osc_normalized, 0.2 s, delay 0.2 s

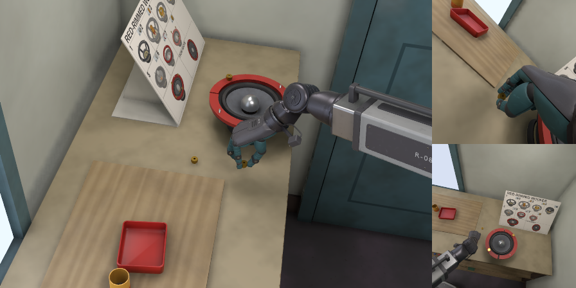R 618 -128 66, -1 0 -100, 94 35 -1, 10, tips 14 35 122, 23 60 122, 6 61 123, -8 29 66, -17 31 58. Base. Camera 383 819 1059, 23 -68 -70, -92 -37 7

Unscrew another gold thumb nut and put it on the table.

[-0.002, 0.004, -0.064, 0.000, 0.000, 0.000, 1.00, 0.000, 0.000, 0.000, 0.000, 0.000, 0.000, 0.000, 0.000, 0.000, 0.000, 0.000, 0.000, 0.000, 0.000, 0.000, 0.000, 0.000, 0.000]
